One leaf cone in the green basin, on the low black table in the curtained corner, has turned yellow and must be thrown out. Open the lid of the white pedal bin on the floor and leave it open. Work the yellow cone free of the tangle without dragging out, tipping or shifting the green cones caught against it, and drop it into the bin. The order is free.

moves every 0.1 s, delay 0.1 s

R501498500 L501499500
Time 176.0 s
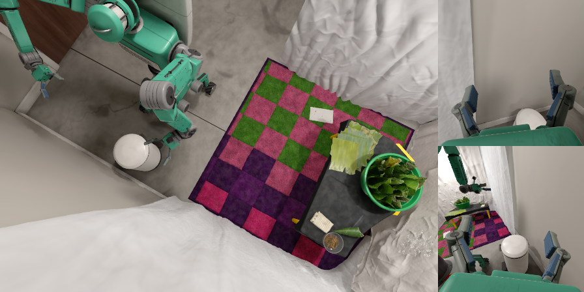C581 R282782372564509424426533442116e259718474 L417781285423507437440459568116e445694328

hold
L500501501502500501500
L498504502504500503500
L496508502506500504500e497507494
L493511503509501506500e495510493
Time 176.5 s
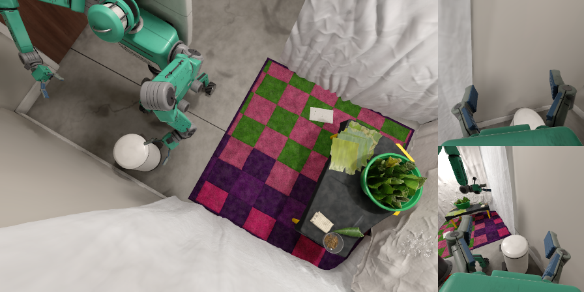C581 R282782372564509424426533441116e259718473 L416783286423508437441453566116e445696327

L491514505512501507500e495511492
L490518506515500509500e495514490
L488521507518500510500e495516489
L486524509520500512500e495519487
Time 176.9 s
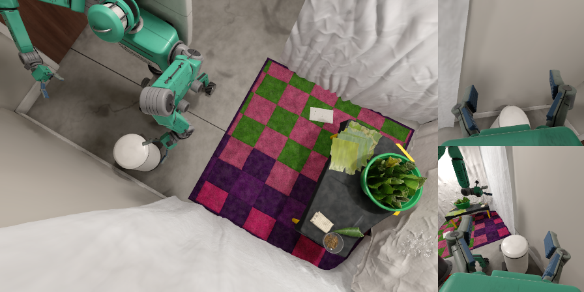C581 R282782372564509424426533442116e259718474 L411791288421511440449433554116e443701323

L484526511523499513500e494521487
L483529513525499514500e494523486
L482531515528499515500e494526486
L482532517530498516500e494528486
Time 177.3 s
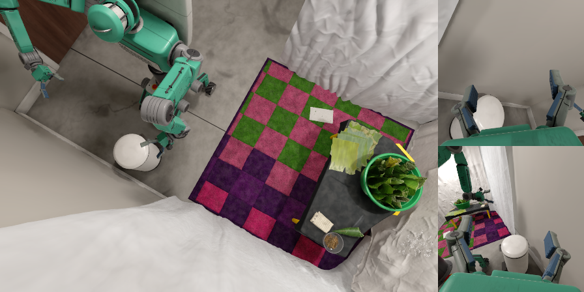C581 R282782372564509424426533442116e259718474 L402806294419516444469407518116e441711317

L481533519532496517500e495531486
L480534521535495518500e496533487
L480535524537494519500e497534487
L479534526538493520500e497538488
